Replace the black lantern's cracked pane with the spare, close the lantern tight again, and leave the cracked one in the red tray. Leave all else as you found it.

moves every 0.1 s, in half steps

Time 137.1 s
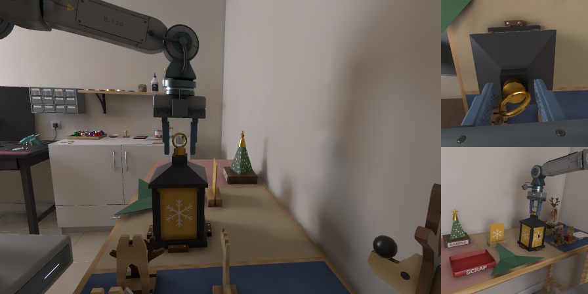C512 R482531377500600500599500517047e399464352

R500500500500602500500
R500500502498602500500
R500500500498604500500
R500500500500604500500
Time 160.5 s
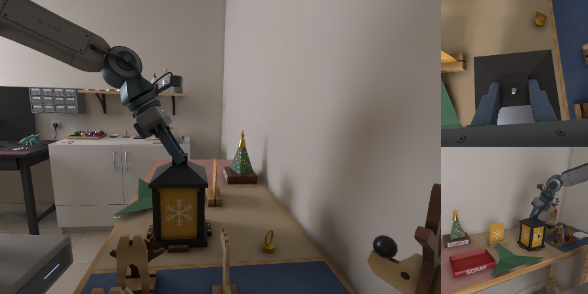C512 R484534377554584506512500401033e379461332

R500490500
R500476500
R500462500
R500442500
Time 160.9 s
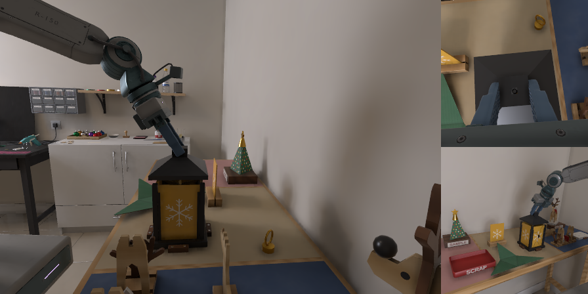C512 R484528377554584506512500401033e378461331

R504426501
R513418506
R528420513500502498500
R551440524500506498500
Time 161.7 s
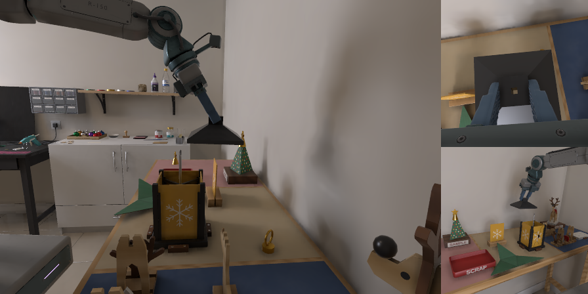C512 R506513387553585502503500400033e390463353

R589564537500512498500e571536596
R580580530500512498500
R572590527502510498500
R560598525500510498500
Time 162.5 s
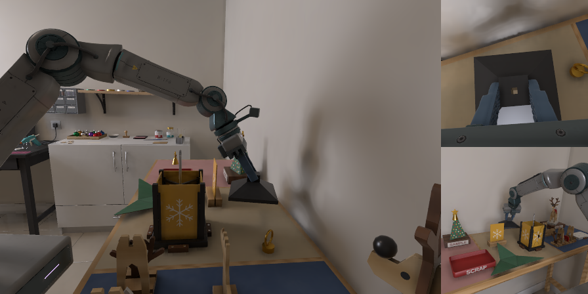C512 R530553397554584493487500401033e415481381

R511590505
R504568501500502500500
R500550500
R498534500
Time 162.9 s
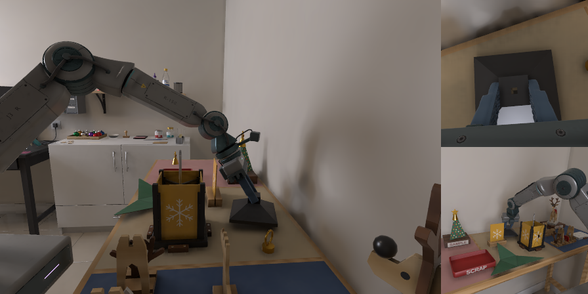C512 R531567397553584492486500401033e419486385

R500522498
R500514500
R498508500
hold
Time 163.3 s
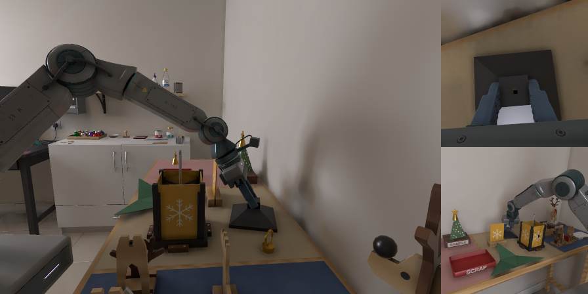C512 R532570397553584492486500401033e420487386

hold
hold
R500500500500502500527
hold
R500500500500500500500
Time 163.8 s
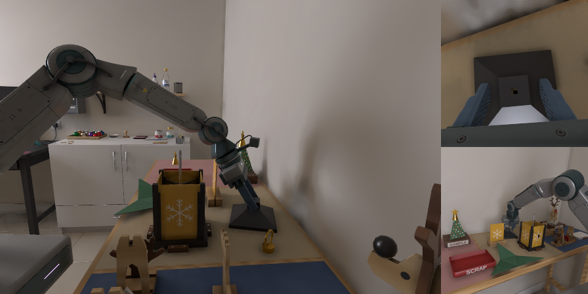C512 R532570397553584492485500401060e420487387

hold
R500494498
R498486500
R494468501
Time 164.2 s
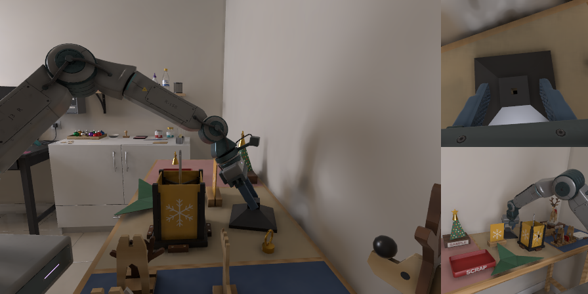C512 R531568397553584492486500401060e420486386

R490448501502502500500e479484495
R484424502504506501500
R480406501509512505500
R476394499511518509462
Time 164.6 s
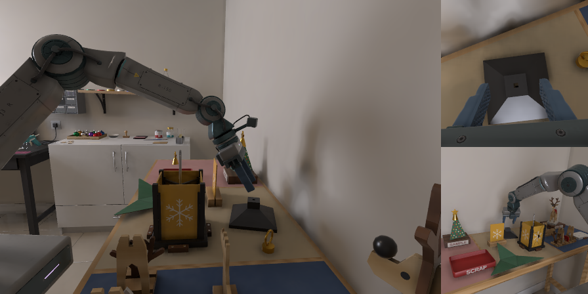C512 R528554398552585493481503402060e415482383

R471388498515526510500
R466388498518532514500
R461390497520536516500
R459392495520538516500
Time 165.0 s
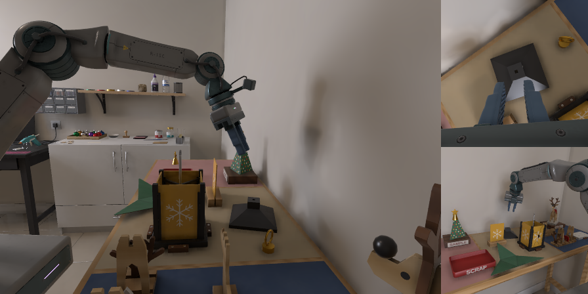C512 R521530397542590494460512409022e411477378

R457392491520540516500
R452394488518542516500
R448398484516542518500
R441402481514542518500
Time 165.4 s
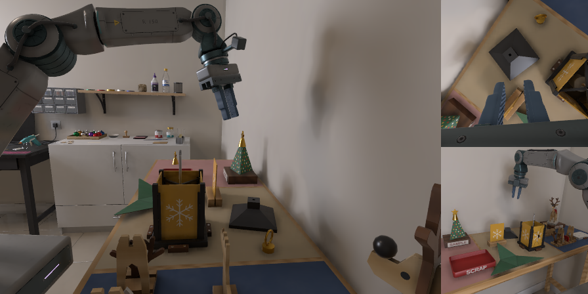C512 R512510395531595495436517425022e412476375

R437406478514542516500
R426418473512542517500
R417432466510542519500
R411460463508542519500e457474479
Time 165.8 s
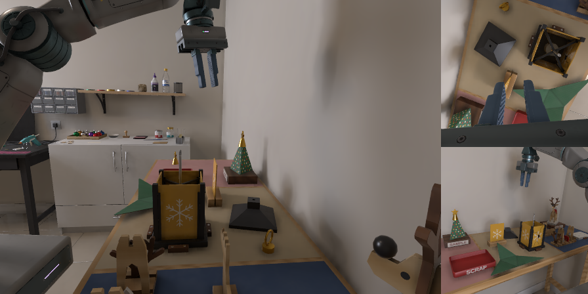C512 R495490389517599497413513453022e411473370

R408492461508542519500
R415528462506540517500
R427560463504534514500
R444586471502526512500
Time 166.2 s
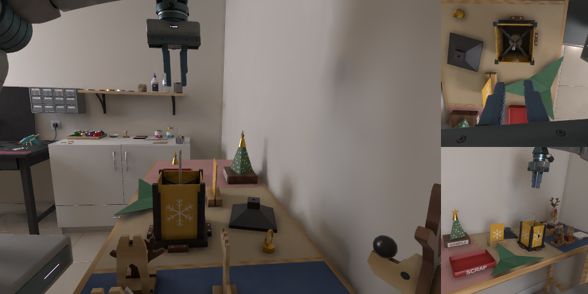C512 R479492382505600499403505477022e395466361

R457602479501516508500
R472610485501508504500
R481614490500504502500
R487608494
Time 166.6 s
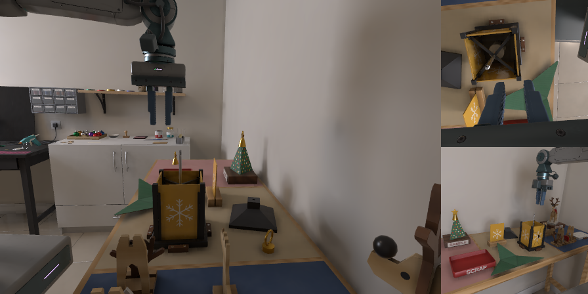C512 R471514378500600500401500488022e388462351

R491596495
R496572497
R498548498
R500526500
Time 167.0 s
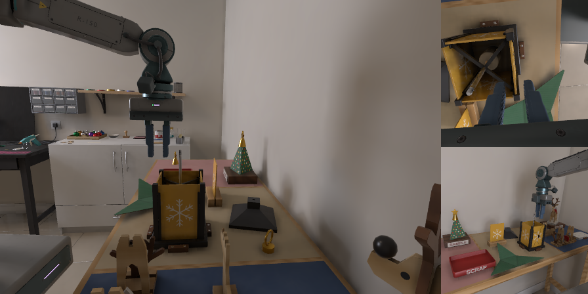C512 R470534377500600500401500488022e387462350

R500510498
hold
hold
hold
R500506500
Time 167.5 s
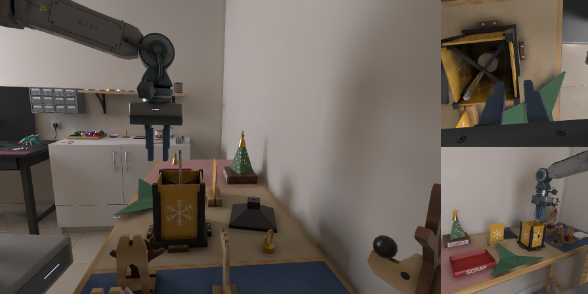C512 R470535377500600500401500488022e388462350

R500514500
R500526500
R502534500
R502542500
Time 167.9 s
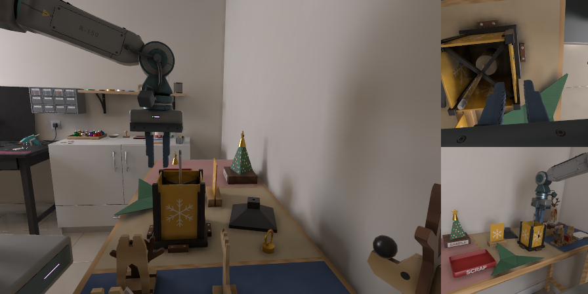C512 R470540377500600500401500488022e388462352

R500542500
R500536500
R500526500e502502518
R500516500
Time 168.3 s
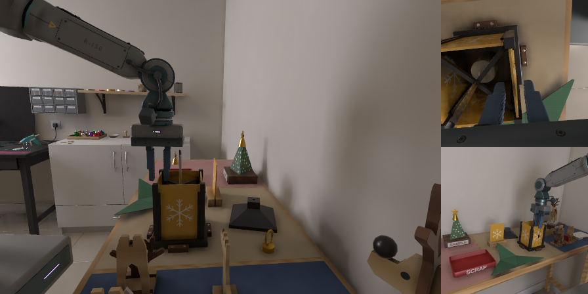C512 R470548377500600500401500488022e389463355

R498510500
hold
hold
R500500500500500500478
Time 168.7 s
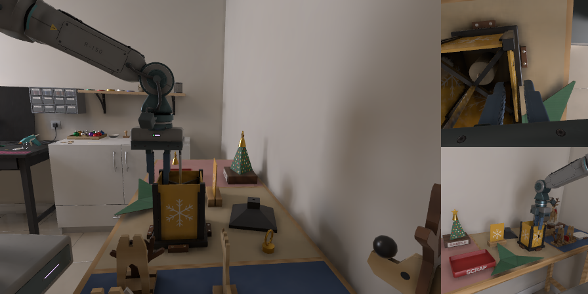C512 R470549377500600500401500488022e389463356

hold
hold
hold
hold
hold
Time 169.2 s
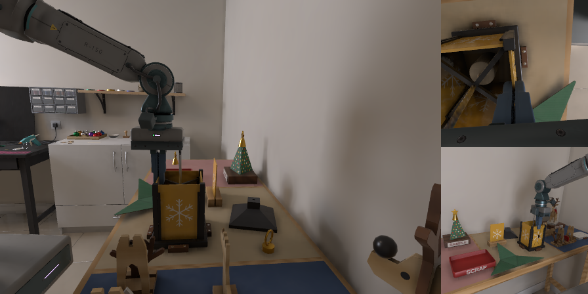C512 R470549377500600500401500488002e389463356

R500494500
R500488500
R500474500
R500460500
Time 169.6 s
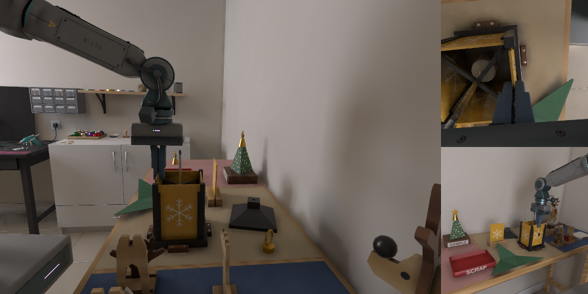C512 R470545377500600500401500488002e389463355

R500440500
R500424500
R500410502
R500404502
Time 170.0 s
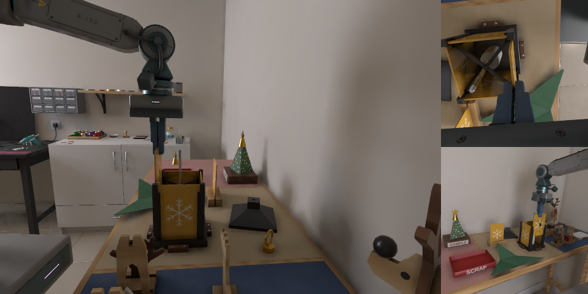C512 R470529377500600500401500488002e387462350

R501402508
R500404516502496500500
R499412538508488501500
R496426563514476502500
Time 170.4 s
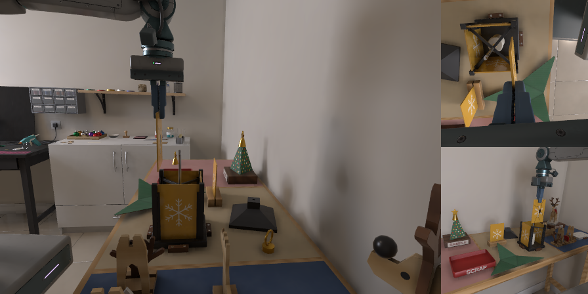C512 R470509382500600503402500482002e388462351

R496454583516464500500
R495484601522452497500
R494514610526444497500e506508531
R492536610530440494500e506508528
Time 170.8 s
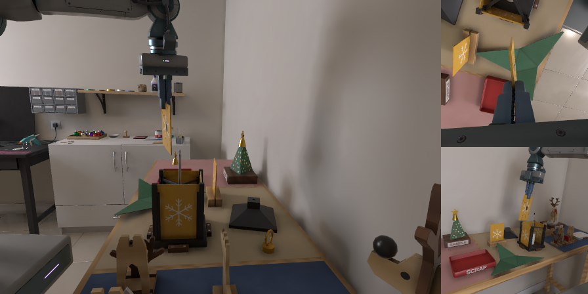C512 R468507403498598518414508449002e390464358

R492554610531438490500e503506520
R491560606532438486500e504504516
R491562604532438482500e504506518
R489564604532440480500e507508521
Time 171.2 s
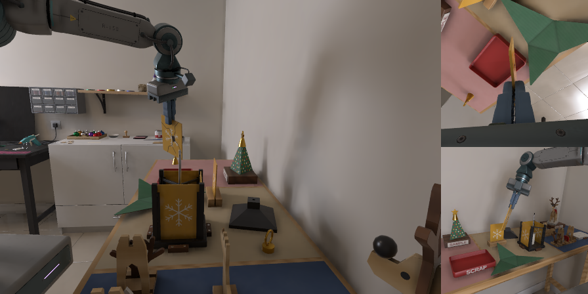C512 R467518423496593536442527423002e391465362

R489564604531442476500e509508525
R489564602533444474500e514510529
R489564600531448472500e516514532
R488564598529454472500e519518538
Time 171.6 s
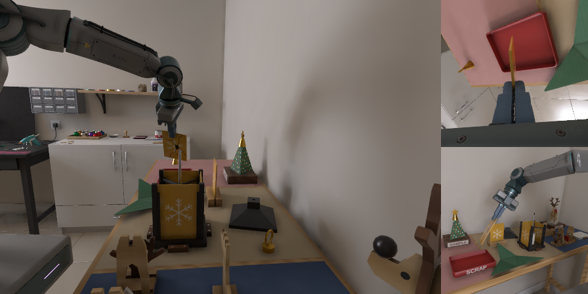C512 R464532448493583555488555417002e394467369

R491558590523464477500
R493550573518474482500
R494534551513484488500
R496520531
